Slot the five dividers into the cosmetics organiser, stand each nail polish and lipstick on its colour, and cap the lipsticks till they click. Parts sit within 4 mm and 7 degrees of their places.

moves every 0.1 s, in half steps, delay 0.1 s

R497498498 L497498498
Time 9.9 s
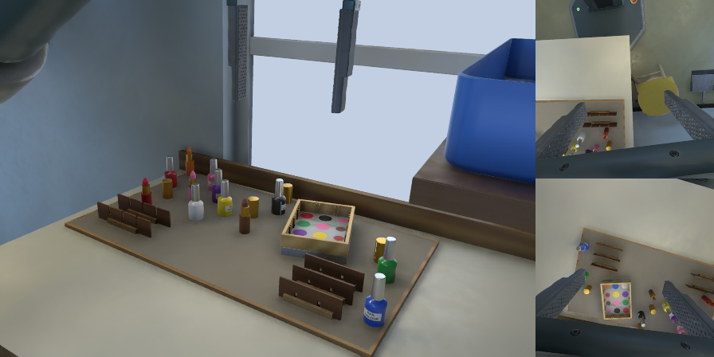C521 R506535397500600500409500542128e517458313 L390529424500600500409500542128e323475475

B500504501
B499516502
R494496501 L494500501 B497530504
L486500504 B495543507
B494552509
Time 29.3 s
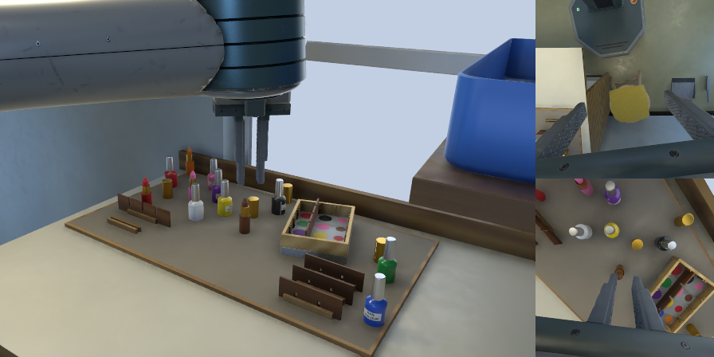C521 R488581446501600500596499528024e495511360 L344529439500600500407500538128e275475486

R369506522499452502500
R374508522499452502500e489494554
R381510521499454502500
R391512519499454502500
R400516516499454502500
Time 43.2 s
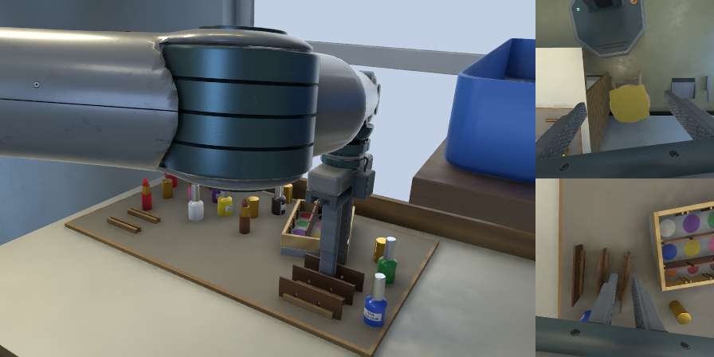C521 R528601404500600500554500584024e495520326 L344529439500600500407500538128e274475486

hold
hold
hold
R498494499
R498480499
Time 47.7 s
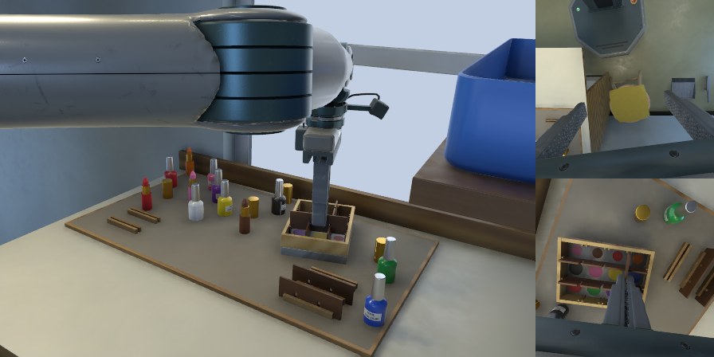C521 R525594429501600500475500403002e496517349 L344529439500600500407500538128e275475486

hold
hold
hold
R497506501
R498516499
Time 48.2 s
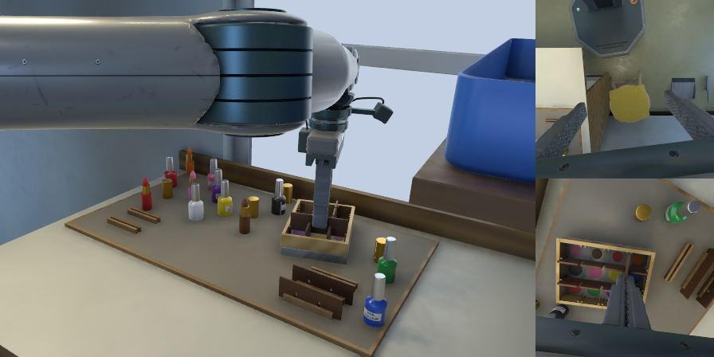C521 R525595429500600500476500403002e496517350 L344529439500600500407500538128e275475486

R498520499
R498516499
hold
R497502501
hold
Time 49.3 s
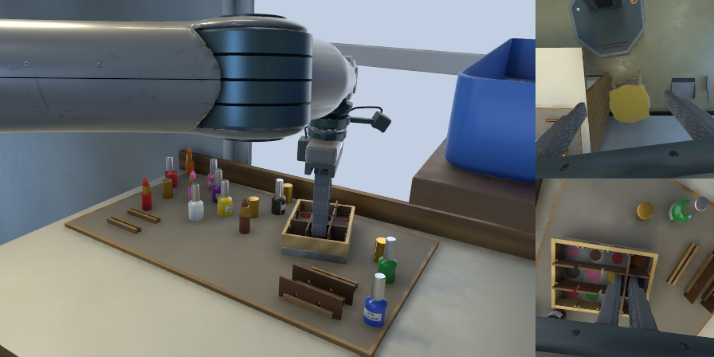C521 R525598430500600500476500403012e496519350 L344530439500600500407500538128e275475486

R496484498
R496466498e499486502
R498442495500502500500e499478497
R497422488500506500500e499472488
R494428464500514500512
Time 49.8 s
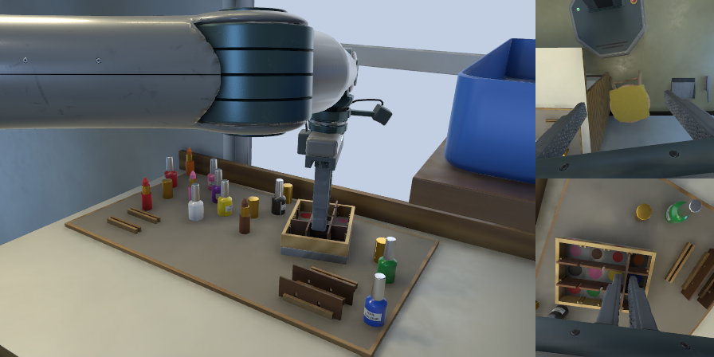C521 R525592429500600500475500403012e496515348 L344529439500600500407500538128e275475486

R492454430500522500500 L496498498
R489488403500526500500
R489514389499528502500
R489530389499528502500
R488538391499528502500
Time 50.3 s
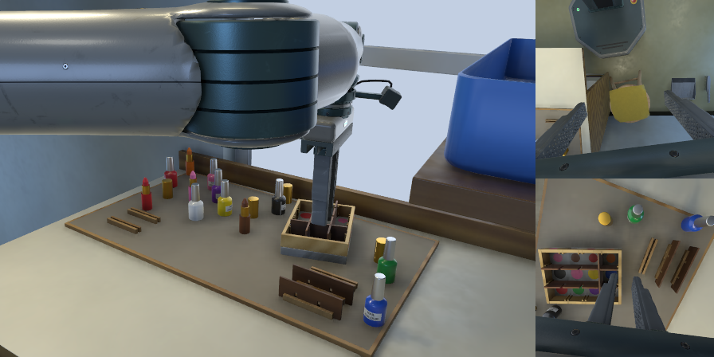C521 R524587410500600500457500410024e495517329 L344529439500600500407500538128e275475486

R487538407500524500500
R491534428500516500500
R495526454500508500500
R495516476
hold
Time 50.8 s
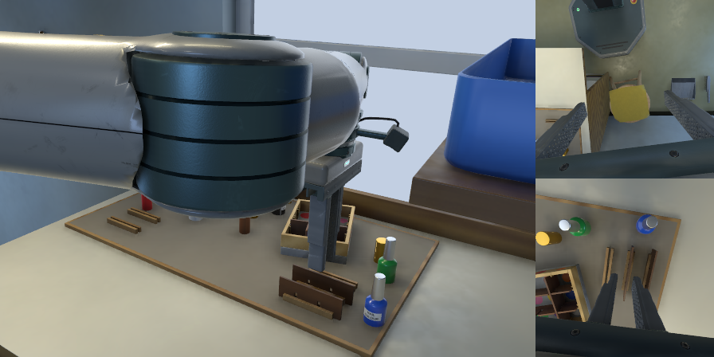C521 R522595395500600500447500415024e492520315 L344529439500600500407500538128e274475486

hold
hold
hold
R497514501
R497530503
R497536503
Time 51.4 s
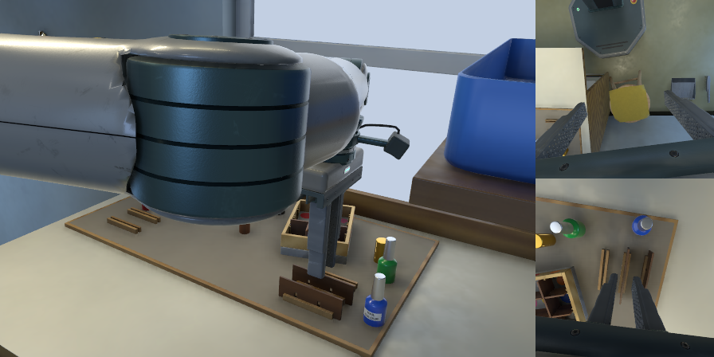C521 R522596395500600500447500415024e493520316 L344529439500600500407500538128e274475486

R497530501
R498516499
R498506499500502500476
hold
hold
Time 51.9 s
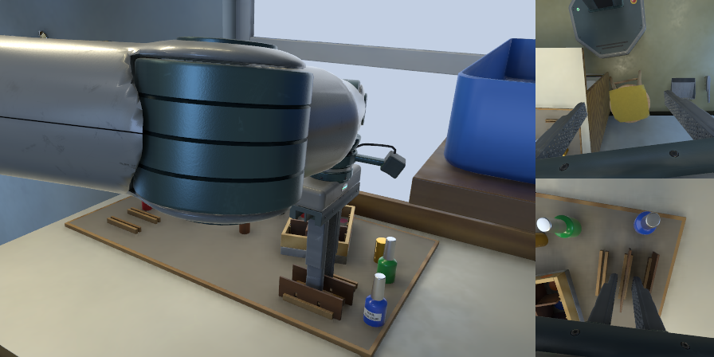C521 R522602396500600500446500416002e493521317 L344529439500600500407500538128e274475486

hold
R498494499
R498482499500496500500
R498470499500490500500
R498460504500470500500
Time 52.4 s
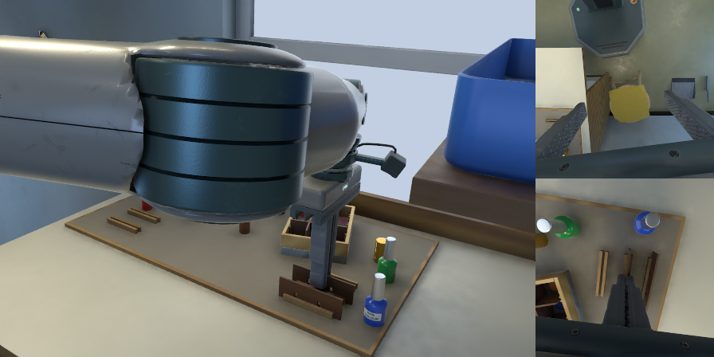C521 R522601396500600500447500415002e493521316 L344529439500600500407500538128e274475486

R499456513501446498500
R500456524501426498500
R502456534500416500500
R502466538500410500500e508488541
R502474534500408500500e505488537
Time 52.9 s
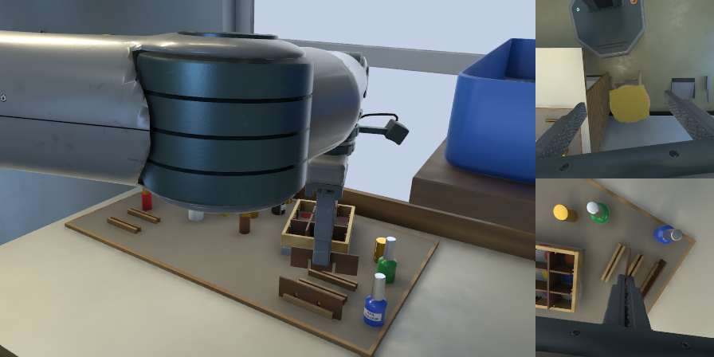C521 R523591401500600500498500400002e494519321 L344529439500600500407500538128e274475486

R503480532501408498500e506488536
R501482531501410498500e506490536
R501482536501410498500
R502484538500408500500
R503486541500408500500
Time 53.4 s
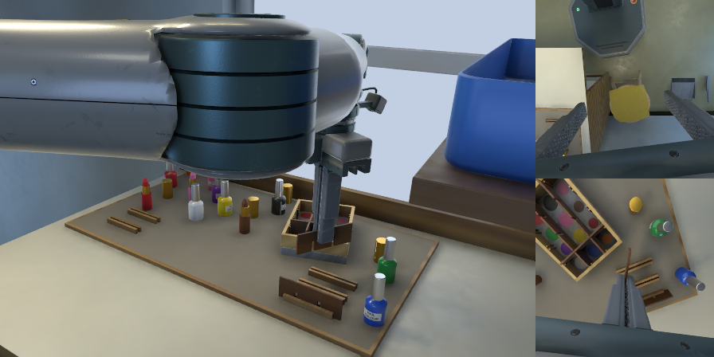C521 R524588408500600500557500418002e495517328 L344529439500600500407500538128e274475486

R503486543500408500500
R504486546500408500500
R503486547501408498500
R503488547501408498500e503488556
R504490546501410498500
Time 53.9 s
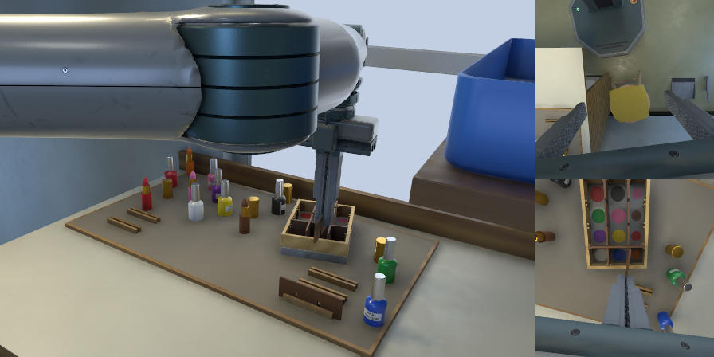C521 R525586418500600500597500474002e496516339 L344529439500600500407500538128e274475486

R504488544501410498500
R503490541500408500500
R502492538500408500500
R501494538500408500500
R502496534501408498500
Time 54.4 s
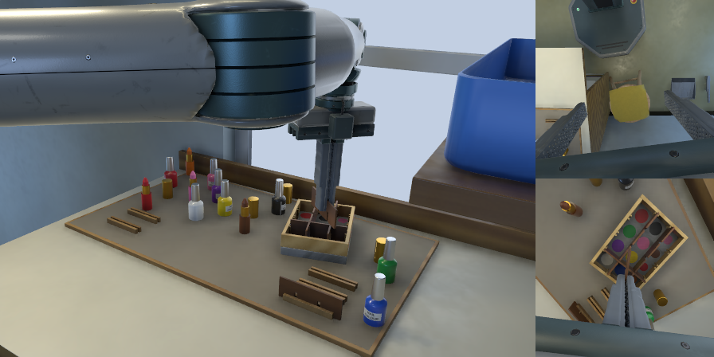C521 R526584427500600500591500542002e496514348 L344529439500600500407500538128e274475486

R500496533501408498500
R502502538501410498500e497496549
R502508545500412500500
R502514538500426500500
R502518525500442500500
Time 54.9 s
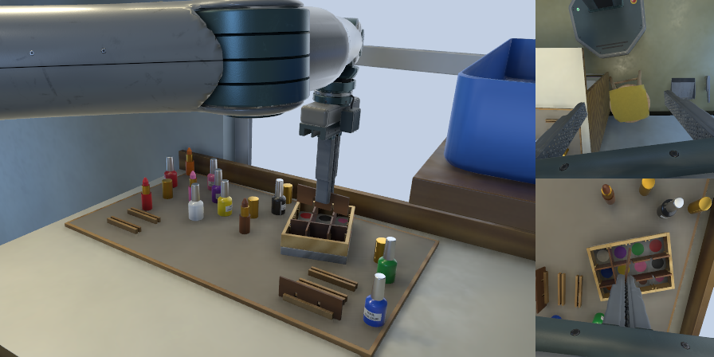C521 R527585436500600500544500590002e495514358 L344529439500600500407500538128e275475487

R500512509501466498500
R499504502
hold
hold
hold
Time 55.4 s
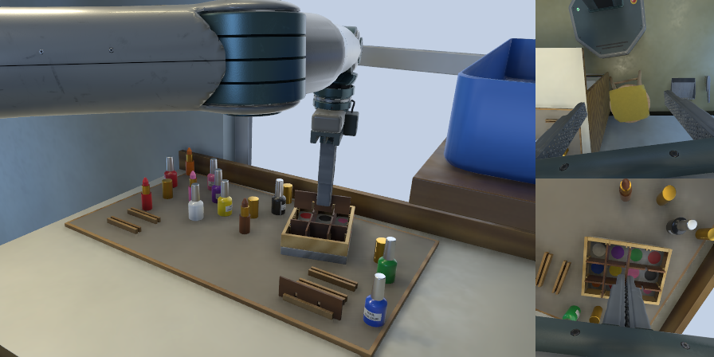C521 R527588438500600500525500597002e495515359 L344529439500600500407500538128e275475487

R496506498501500507500
R497514497503500512500
R498518495
R497516497501500507500
R499510497
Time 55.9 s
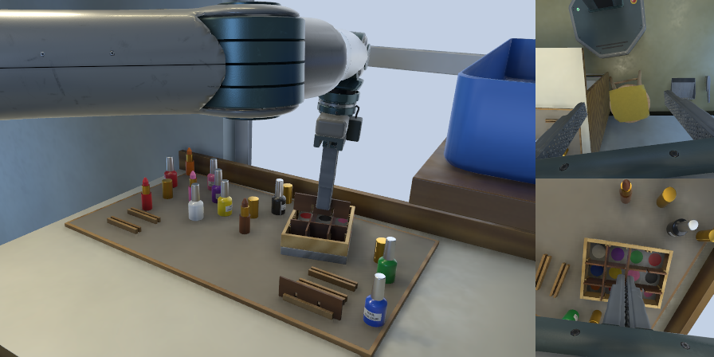C521 R527591438494600501525500597002e495517360 L344529439500600500407500538128e275475487

R501506498
R501506498499498497500
R499508497499500493500
R496510498498500490500
R494510499499500488500
